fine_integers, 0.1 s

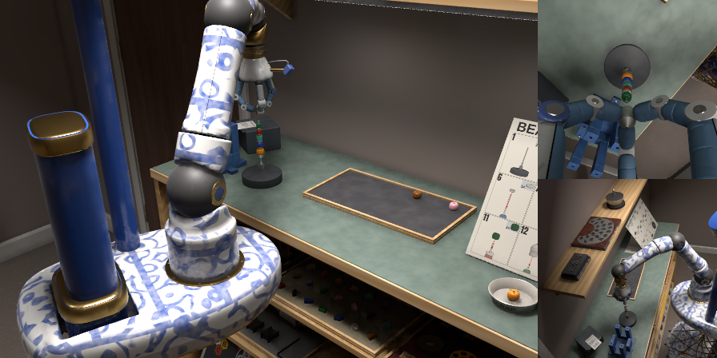R 364 388 199, 0 0 -100, -95 -31 0, 14, tips 0 -15 132, 13 7 132, -13 6 132. Base. Camera -231 -987 694, 37 83 -42, 90 -43 -5
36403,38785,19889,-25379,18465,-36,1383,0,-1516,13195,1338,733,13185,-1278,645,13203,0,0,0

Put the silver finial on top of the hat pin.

36552,38749,19398,-25371,18471,-34,0,0,-1223,12985,1035,547,12995,-985,463,13028,0,1,0
